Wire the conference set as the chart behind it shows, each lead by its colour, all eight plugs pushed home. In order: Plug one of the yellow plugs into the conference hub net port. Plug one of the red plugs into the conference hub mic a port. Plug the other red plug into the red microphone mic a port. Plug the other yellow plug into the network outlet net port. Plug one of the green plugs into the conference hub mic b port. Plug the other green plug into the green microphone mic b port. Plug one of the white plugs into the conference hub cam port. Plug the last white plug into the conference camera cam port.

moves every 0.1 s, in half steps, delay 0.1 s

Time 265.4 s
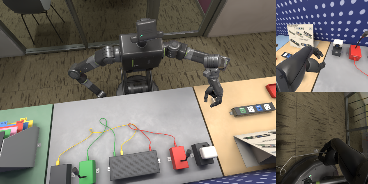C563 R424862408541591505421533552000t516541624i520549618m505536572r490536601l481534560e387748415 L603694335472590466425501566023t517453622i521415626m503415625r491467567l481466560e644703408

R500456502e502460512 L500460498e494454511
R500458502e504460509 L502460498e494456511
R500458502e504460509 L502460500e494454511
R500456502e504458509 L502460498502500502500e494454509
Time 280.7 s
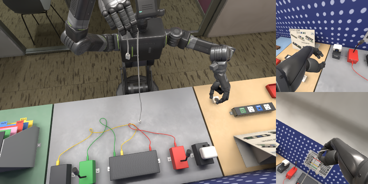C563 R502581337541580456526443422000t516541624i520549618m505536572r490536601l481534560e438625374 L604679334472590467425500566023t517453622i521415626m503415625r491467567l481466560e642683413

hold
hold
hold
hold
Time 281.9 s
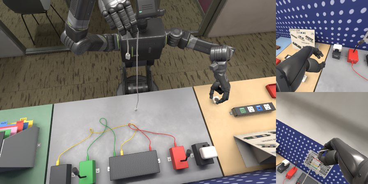C563 R502581337541580456526443422000t516541624i520549618m505536572r490536601l481534560e438625374 L604679334472590467425500566023t517453622i521415626m503415625r491467567l481466560e642683413

hold
hold
hold
hold
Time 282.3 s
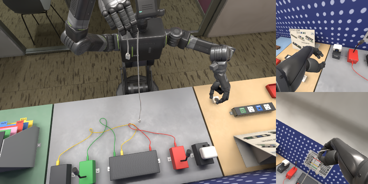C563 R502581337541580456526443422000t516541624i520549618m505536572r490536601l481534560e438625374 L604679334472590467425500566023t517453622i521415626m503415625r491467567l481466560e642683413

hold
hold
hold
hold
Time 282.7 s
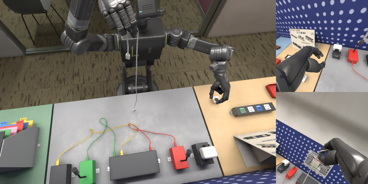C563 R502581337541580456526443422000t516541624i520549618m505536572r490536601l481534560e438625374 L604679334472590467425500566023t517453622i521415626m503415625r491467567l481466560e642683413

hold
hold
hold
hold
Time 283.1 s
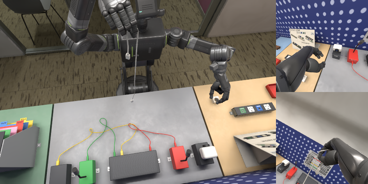C563 R502581337541580456526443422000t516541624i520549618m505536572r490536601l481534560e438625374 L604679334472590467425500566023t517453622i521415626m503415625r491467567l481466560e642683413

hold
hold
hold
hold
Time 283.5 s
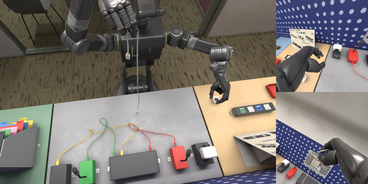C563 R502581337541580456526443422000t516541624i520549618m505536572r490536601l481534560e438625374 L604679334472590467425500566023t517453622i521415626m503415625r491467567l481466560e642683413

hold
hold
hold
hold
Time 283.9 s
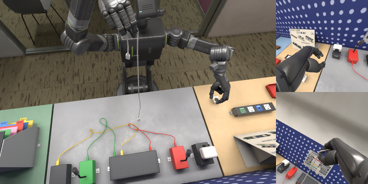C563 R502581337541580456526443422000t516541624i520549618m505536572r490536601l481534560e438625374 L604679334472590467425500566023t517453622i521415626m503415625r491467567l481466560e642683413

hold
hold
hold
hold
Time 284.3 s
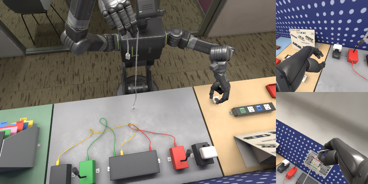C563 R502581337541580456526443422000t516541624i520549618m505536572r490536601l481534560e438625374 L604679334472590467425500566023t517453622i521415626m503415625r491467567l481466560e642683413

hold
hold
hold
hold
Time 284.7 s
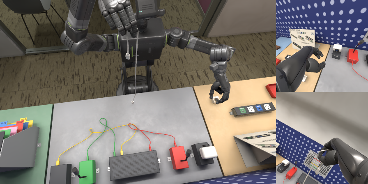C563 R502581337541580456526443422000t516541624i520549618m505536572r490536601l481534560e438625374 L604679334472590467425500566023t517453622i521415626m503415625r491467567l481466560e642683413

hold
hold
hold
hold
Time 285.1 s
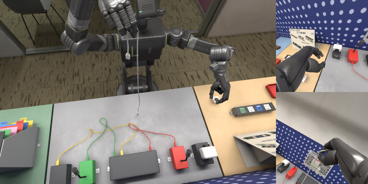C563 R502581337541580456526443422000t516541624i520549618m505536572r490536601l481534560e438625374 L604679334472590467425500566023t517453622i521415626m503415625r491467567l481466560e642683413

hold
hold
hold
hold
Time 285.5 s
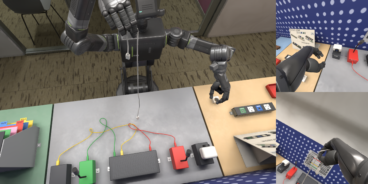C563 R502581337541580456526443422000t516541624i520549618m505536572r490536601l481534560e438625374 L604679334472590467425500566023t517453622i521415626m503415625r491467567l481466560e642683413

hold
hold
hold
hold
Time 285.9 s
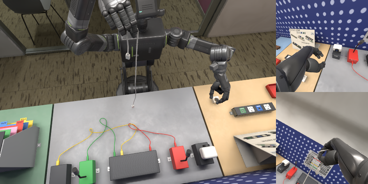C563 R502581337541580456526443422000t516541624i520549618m505536572r490536601l481534560e438625374 L604679334472590467425500566023t517453622i521415626m503415625r491467567l481466560e642683413

hold
hold
hold
hold
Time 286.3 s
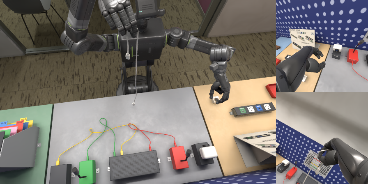C563 R502581337541580456526443422000t516541624i520549618m505536572r490536601l481534560e438625374 L604679334472590467425500566023t517453622i521415626m503415625r491467567l481466560e642683413

hold
hold
hold
hold
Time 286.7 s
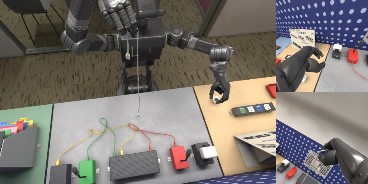C563 R502581337541580456526443422000t516541624i520549618m505536572r490536601l481534560e438625374 L604679334472590467425500566023t517453622i521415626m503415625r491467567l481466560e642683413

hold
hold
hold
R512502491500498500500 L520498508
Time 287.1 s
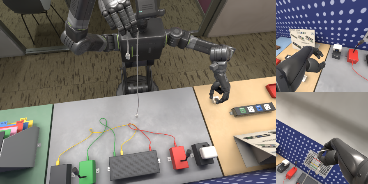C563 R502581337541580456526443422000t516541624i520549618m505536572r490536601l481534560e438625374 L604679334472590467425500566023t517453622i521415626m503415625r491467567l481466560e642683413

R530506479500496500500 L546498515
R550512467500494500500 L576498523
R562514462500492500500 L591498526
R569514457500492498500 L596498531
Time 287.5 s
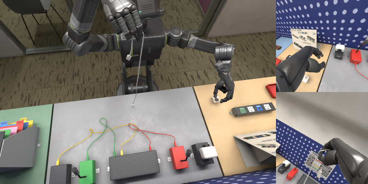C563 R506582335542580457528443422000t516541624i520549618m505536572r490536601l481534560e441626372 L609679336472590467425500566023t517453622i521415626m503415625r491467567l481466560e644684419

R567514457498492498500 L598496530
R553520462500494498500 L596496531
R539524471500494500500 L594496529
R521526483 L581496526
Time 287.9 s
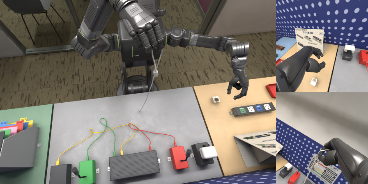C563 R521586326545580459532443424000t516541624i520549618m505536572r490536601l481534560e448628369 L631680342471590468425500566023t517453622i521415626m503415625r491467567l481466560e647684433

R505524495500498500500 L563496519
R494522501502500500500 L535498513
R491520504 L511496506
R489520506502500502500
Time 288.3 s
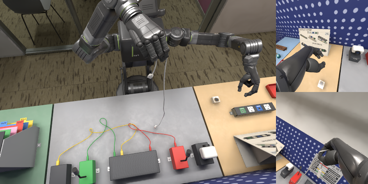C563 R524590323545580460533443425000t516541624i520549618m505536572r490536601l481534560e448631366 L644679345471590468425500566023t517453622i521415626m503415625r491467567l481466560e648683441

R487522507502498502500
R476526511505498503500
R465530518507496503500
R453530520507496503500e468524486
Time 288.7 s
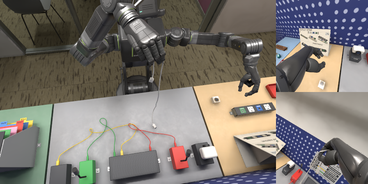C563 R522596324545581462534446424000t516541624i520549618m505536572r490536601l481534560e445634364 L645679346471590467425500566023t517453622i521415626m503415625r491467567l481466560e648683441

R449528521507496503500e465526489
R450528523507496503500
R452530525509494504500
R455534528509494506500
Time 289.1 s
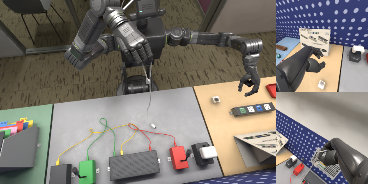C563 R513602328544583467537449422000t516541624i520549618m505536572r490536601l481534560e437639362 L645679346472590467425500566023t517453622i521415626m503415625r491467567l481466560e648683441

R457536530508494509500
R460542535508492509500
R465548536510490510500
R467550538511490512500
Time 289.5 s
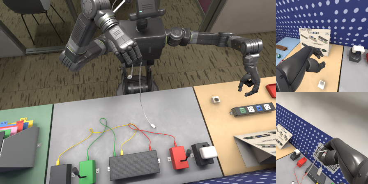C563 R505610334541587473543455421000t516541624i520549618m505536572r490536601l481534560e429644362 L645679346471590467425500566023t517453622i521415626m503415625r491467567l481466560e648683441

R471552539511490512500
R479550545511490512500
R487552546509490512500e468510511
R496548550509488514500e476502511
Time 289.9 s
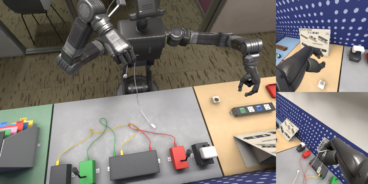C563 R499620342536592482551465422000t516541624i520549618m505536572r490536601l481534560e424649361 L645679346472590467425500566023t517453622i521415626m503415625r491467567l481466560e648683441

R503548553509488514500e483502508
R509546551509488514500e500504498
R516550548507490513500e498498502
R528552543507488515500e501492504 L498498500
